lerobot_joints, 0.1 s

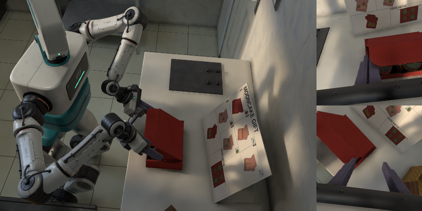R joints 101 59 -79 113 89 -78 6, 519 -203 189, 47 26 -85, 72 -67 19, 75. L joints 120 3 -116 118 64 -84 129, 484 19 104, 76 13 -64, 18 -98 1, 2. Torso joints 255. Base. Camera 644 -799 1256, -12 60 -79, 97 24 4
{"right_j1.pos": 101.4, "right_j2.pos": 58.9, "right_j3.pos": -79.1, "right_j4.pos": 112.6, "right_j5.pos": 89.2, "right_j6.pos": -77.7, "right_j7.pos": 5.8, "right_grip.pos": 59, "left_j1.pos": 120.2, "left_j2.pos": 2.8, "left_j3.pos": -115.7, "left_j4.pos": 117.8, "left_j5.pos": 63.6, "left_j6.pos": -83.7, "left_j7.pos": 129.3, "left_grip.pos": 2, "t1.pos": 254.8, "forward.pos": 0.0, "left.pos": 0.0, "turn_left.pos": 0.0}

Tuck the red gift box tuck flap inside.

{"right_j1.pos": 102.6, "right_j2.pos": 51.5, "right_j3.pos": -79.1, "right_j4.pos": 106.2, "right_j5.pos": 93.3, "right_j6.pos": -83.2, "right_j7.pos": -4.5, "right_grip.pos": 59, "left_j1.pos": 120.3, "left_j2.pos": 2.8, "left_j3.pos": -115.9, "left_j4.pos": 118.1, "left_j5.pos": 63.0, "left_j6.pos": -83.9, "left_j7.pos": 129.9, "left_grip.pos": 0, "t1.pos": 255.0, "forward.pos": -0.1, "left.pos": 0.0, "turn_left.pos": 0.0}
